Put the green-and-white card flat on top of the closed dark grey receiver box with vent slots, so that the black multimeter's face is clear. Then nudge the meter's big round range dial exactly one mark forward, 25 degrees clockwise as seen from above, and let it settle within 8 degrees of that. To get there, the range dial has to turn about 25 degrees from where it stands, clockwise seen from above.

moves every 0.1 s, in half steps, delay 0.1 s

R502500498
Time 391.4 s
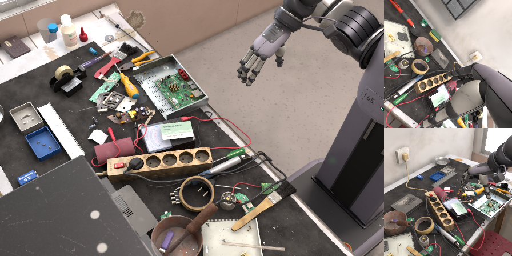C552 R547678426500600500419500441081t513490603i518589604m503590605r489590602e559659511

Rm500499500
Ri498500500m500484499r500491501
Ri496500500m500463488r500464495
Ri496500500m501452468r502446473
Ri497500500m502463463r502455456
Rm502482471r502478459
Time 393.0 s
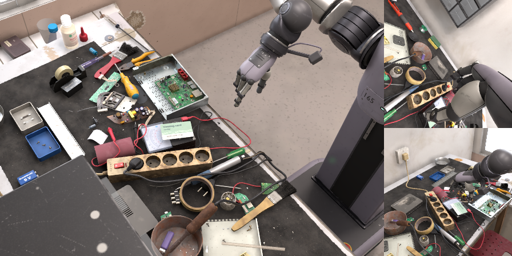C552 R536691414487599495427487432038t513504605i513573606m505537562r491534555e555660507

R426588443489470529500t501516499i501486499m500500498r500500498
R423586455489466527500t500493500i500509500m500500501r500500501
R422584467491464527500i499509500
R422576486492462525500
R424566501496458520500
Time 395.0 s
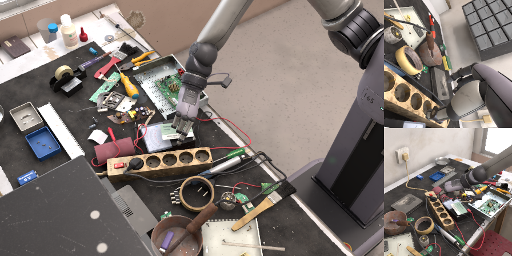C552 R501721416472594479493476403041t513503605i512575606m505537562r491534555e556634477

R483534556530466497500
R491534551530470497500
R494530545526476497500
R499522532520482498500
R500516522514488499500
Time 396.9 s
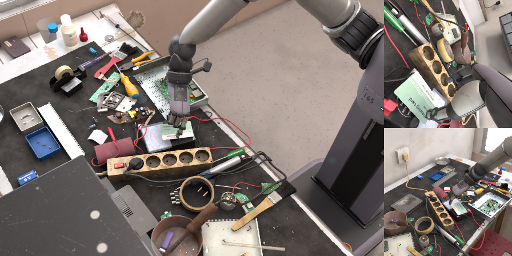C552 R498730429478597496518500402041t513503605i512575606m505537562r491534555e554636465

hold
R504506504499500510500t500499500i500502500e501498512
R507514505496500522500
R509520509495500531500
R509522511493500535500
R509522511494498537500e500534619
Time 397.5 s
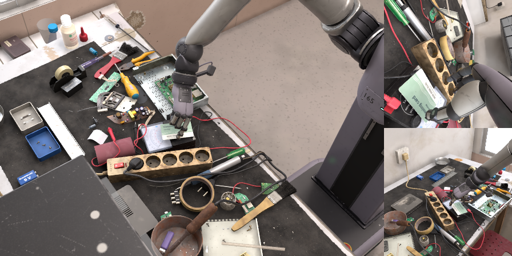C552 R499733430463593493518500402043t513502605i512577606m505537562r491534555e554636474

R511522509494498537500e501558637
R511520507493498535500e506578642
R509520507495500533500e511592630
R506518503496500524500
R504518502498500516500
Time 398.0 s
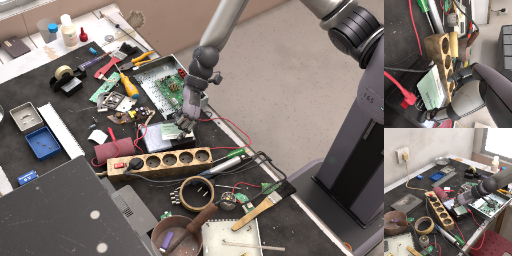C552 R499737432442581489518500402043t513502605i512577606m505537562r491534555e555651501

R502516500
R502514500
R502510500
R502508498
hold
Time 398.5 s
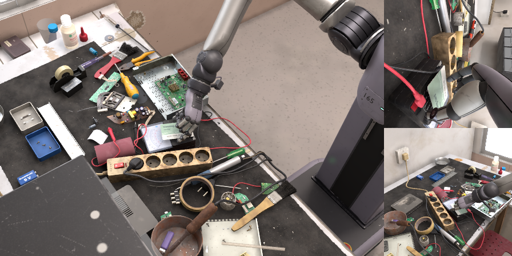C552 R500740432440579489518500402043t513502605i512577606m505537562r491534555e555657505

hold
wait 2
R500500500t500506500i500496500
R500500498t500508500
R500500498t500502500
Rt500501500i500496500
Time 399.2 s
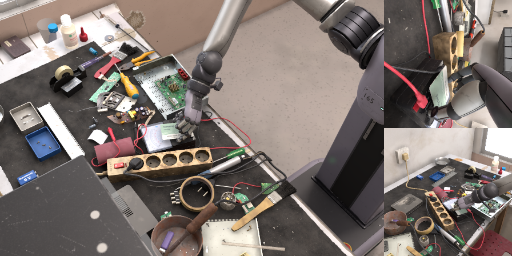C552 R499741432440579489518500402035t513507605i512574606m505537562r491534555e554657505

Rt500501500i500496500
Rt500501500
Rt500497500i500501500
Rt500498500i501500500m500500499
Ri500499500r500500499
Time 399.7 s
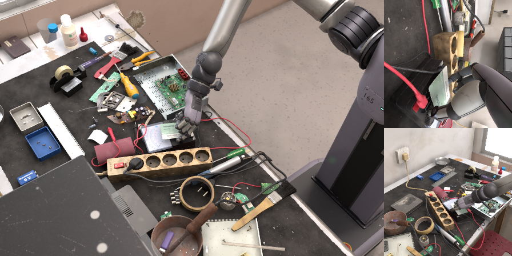C552 R499741432440579489518500402037t513505605i512572606m505537562r491534555e554658505

hold
Ri500499500m500500499
Rt500502500i500498500m500500501r500500501
Ri500497500
hold
Rt500499500i500499500
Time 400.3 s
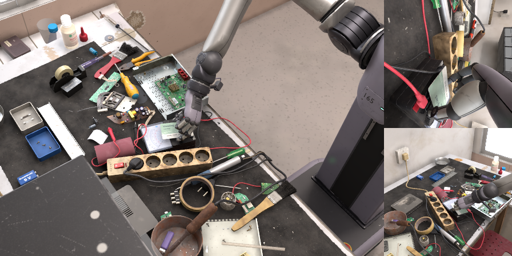C552 R499741432440579489518500402035t513505605i512570606m505537562r491534555e554658505

Rm500500499r500500499
hold
hold
R502496498
R502494498m500500499
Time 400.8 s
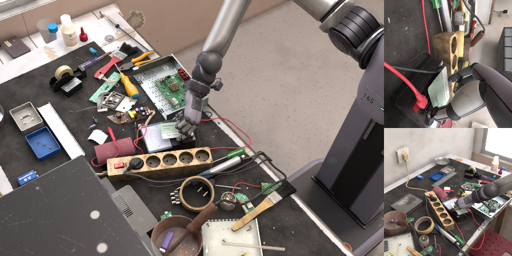C552 R499741432440579489518500402037t513504605i512570606m505537561r491534555e554657505

R502488500
R500482500
R500478500
R500476500
R502478498
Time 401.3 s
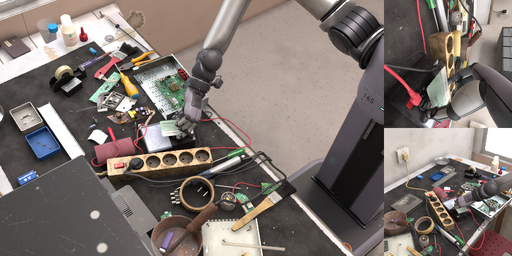C552 R499737432440579489518500402037t513504605i512570606m505537561r491534554e555654504

R502482498
hold
hold
hold
hold
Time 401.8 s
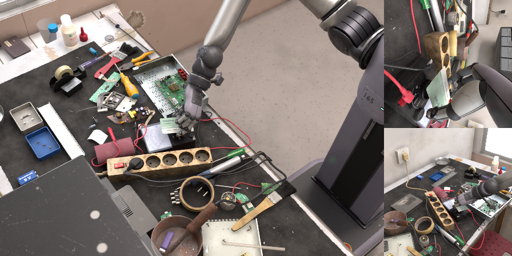C552 R499735432440579489518500402037t513504605i512570606m505537561r491534554e556652503

R490484477
R477472452
R464470419500500502500
R454478398e458498416
R448488385500502500500e454510400
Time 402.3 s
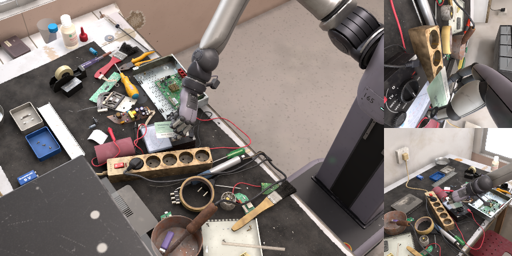C552 R494731421439579489518501402037t513504605i512570606m505537561r491534554e551649493

R446494379e457514388
R445498375498502500500e464516377
R445498373498502502500
R445498373498502502500
R443498375
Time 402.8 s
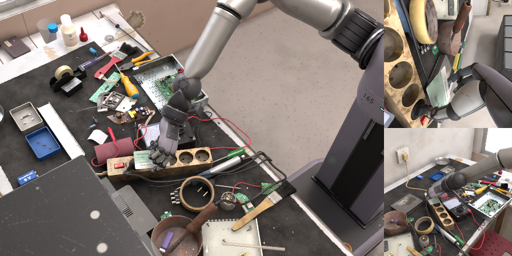C552 R482731395439579490517501401037t513504605i513570606m505537561r491534554e544652466

R444502377498502502500
R448508383498502502500
R460528401
R471546427
R482552456
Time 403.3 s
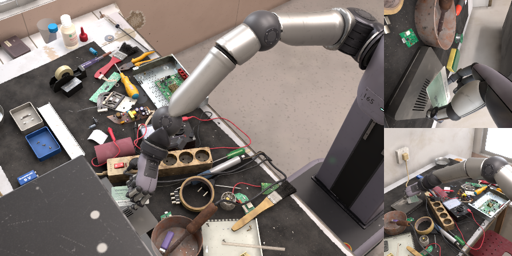C552 R472735373439579490516500401037t513504605i513570606m505537561r491534554e545666440

R489546475
R497534488
R499522494
R502512498
hold
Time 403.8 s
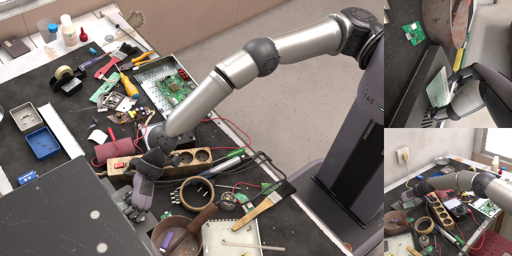C552 R470743370439579490516500401037t513504605i513570606m505537561r491534554e546676436

hold
hold
hold
hold
Ri500501500
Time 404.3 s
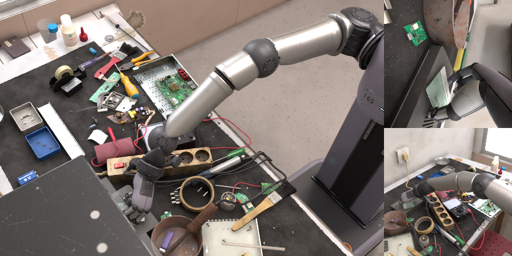C552 R470743370439578490516500401037t512504605i512570606m505537561r491534554e546676436

Rt500499500i500504500m500500501
Ri500506500m500500502r500500501
hold
Rt501499500i501504500
R502496500t501499499i501503499
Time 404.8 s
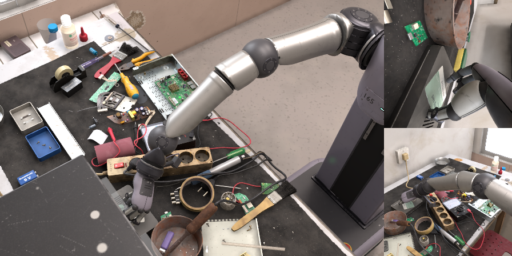C552 R470743370439578490516500401040t512503605i512576606m505537562r491534555e546676436

R502480502t501503500i501496500
R505462508t501511500i501487500m500500497r500500498
R515440531t501499500i499500500m500499500r501500500
R528430558t500497500i499504500r500500501
R543440586500496500500m500500502r500500501
R554458603500490498500i500503500
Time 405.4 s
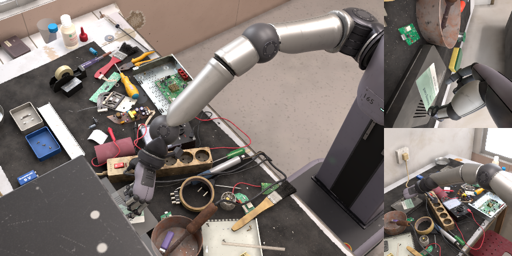C552 R472734376438578490515500401038t513505605i512574605m505536562r492534555e544661446

R561478613500486498500
R564488618500484498500
R566494620502484500500e515466635
R564498622502484500500e525474628
R565500624502484500500e532480621
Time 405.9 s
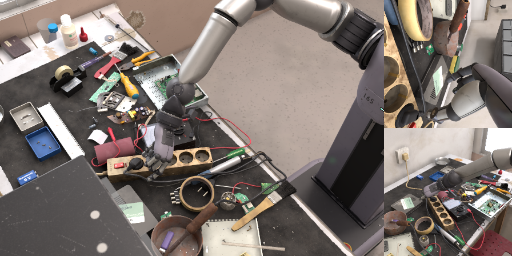C552 R484730400440578485525500403040t513503605i512576605m505537563r492534555e545651476

R563502624500484498500
R562506622500484498500
R560512615500486498500
R549522592502490498500
R535528565
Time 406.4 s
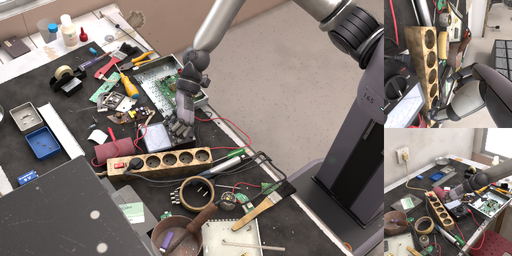C552 R497731425442578478535500406040t512503605i512576605m505537563r492534555e554650499

R522528542
R513522525
R507512513
hold
hold
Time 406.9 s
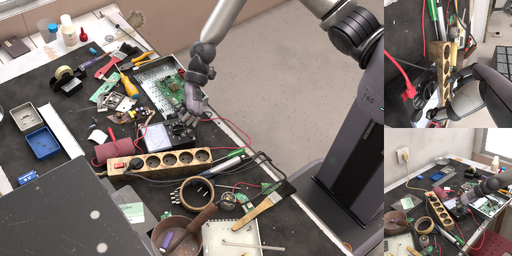C552 R501735433443579478537500407040t512503605i512576605m505537563r492534555e556652504

R502500500
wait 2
R500514500t500504500i500496500e497522510
R498526500
R498530500i500496500
R498524500t500503500i500496500
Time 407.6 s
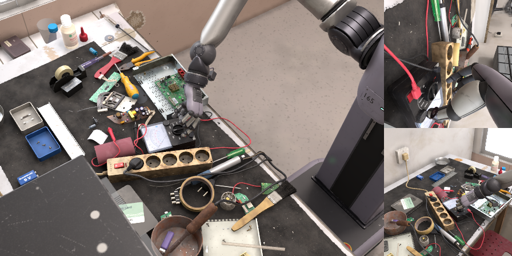C552 R500738433443579478536500407036t512506605i512572605m505537563r492534555e555656505

R500514498t500503500i500496500
hold
Rt500503500i500498500
R502498500t500503500i500496500m500500499
Rt501514499i501485498m500500497r500500498
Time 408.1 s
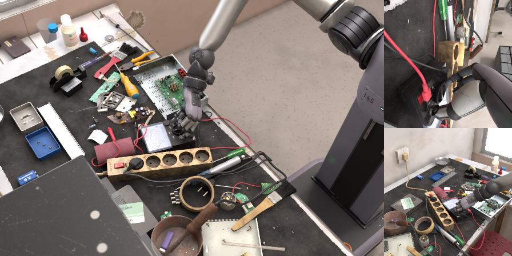C552 R500741433443579478536500407029t512510605i512568606m505537563r492534555e555658505

Rt500503500i500496500m500500499r500499500
Rt500499500i500504500m500500501r500500501
Rt500499500i500500501r500500501
Rt500505499i500494499m499500500r500501500
Rt501511498i501488498m500500497r500500497
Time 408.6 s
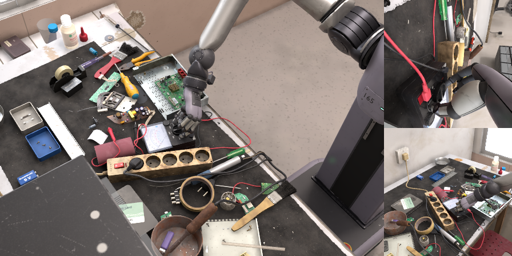C552 R500741433443579478536500407022t513515604i513562606m505537562r492534555e555658505

Rt500505500i500495500m501500500r501500500
Rt500500501i500499500m500500501r500500501
Rt500504499i501495499m500500501r500500501
Rt500508499i501491498m500500497r500500497
Rm500500497r500500497
R502500498500506500500t501508498i501491498
R502500498500516500500m500500497r500500498
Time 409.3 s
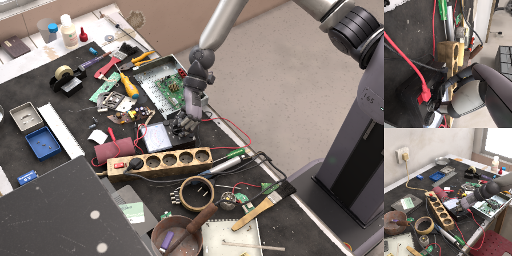C552 R500741433443579478536500407017t512518604i513560605m505537559r492534553e555658505

R502500496500528500500r500500498
R502500496500538500500t501508499r500500498
R501500494500544500500m500500497r500500498
R501498494500548500500
R501500494500544500500r500500498
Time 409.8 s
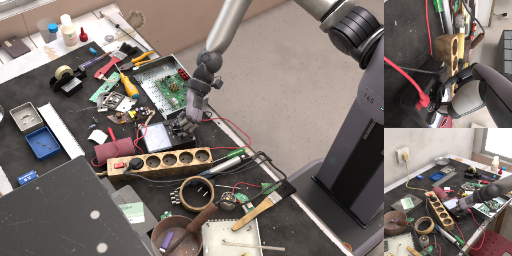C552 R500741433439579492514500401017t512518604i513559605m505537556r492534550e555659507

R502500496500538500500m500501498r500501498
R500500498500526500500t502506499i500495499
Rt502507499i500494499
Rt502504500i500497500m500500501r500501501
Rm500499502
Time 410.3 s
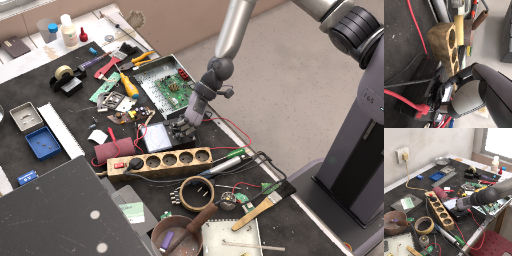C552 R500741433439579505492500400018t512518604i512560605m505538553r492535548e555660507

Rt502505499i501495499m500499503r500500502
Rt501506499i501493499
Rt501505499i501495499m500500501
Rt500501500i500499500m500500499r500500499
R502498498t500499500i500501500
Rt500498500i500503500
Rt500496500i500504500
Rt500495500i500505500
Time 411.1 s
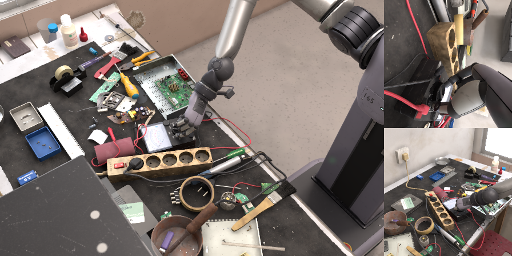C552 R500741433439579505492500400021t512516605i513563605m505537555r492535549e555660507

Rt500488500i500511500m500500503r500499503
Rt500488500i500511500m500500505r500499505
Ri500509500m500500505
Rm500500504r500500504
Rm500500503
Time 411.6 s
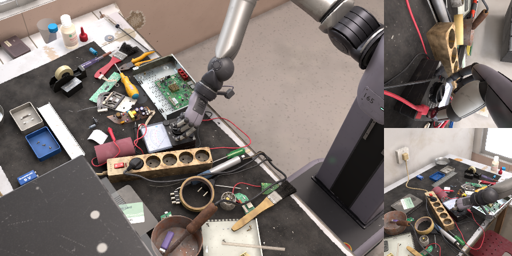C552 R500741433439579505492500400041t512502605i513576605m505536561r492534555e555660507

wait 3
R500496498
R500482500
R502464500
R510442497
R520428496
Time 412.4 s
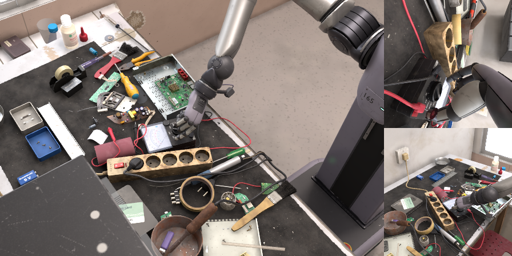C552 R500737433439579505492500400041t512502605i513576605m505536562r492534555e556655506

R530430497e534438499
R536440498500502500500e534448503
R540450496e534446495
R540454494500502502500e535418464
R540458494e539396432
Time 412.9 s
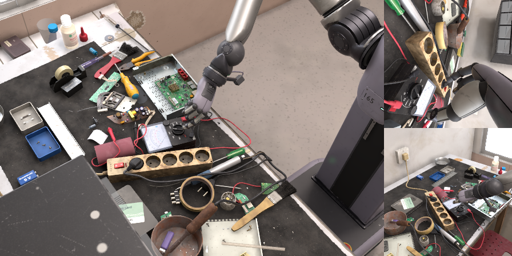C552 R507724432439579505491500400041t512502605i513576605m505536562r492534555e563642504

R540460494e547386407
R540462494e556392392
R540464496e561406387
R538468494e563422389
R534474495500500496500e555444408
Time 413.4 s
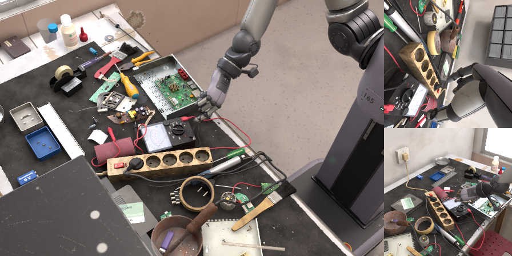C552 R514716432438578506491500400041t512502605i513576605m505536562r492534555e575620483

R522484496
hold
hold
hold
hold
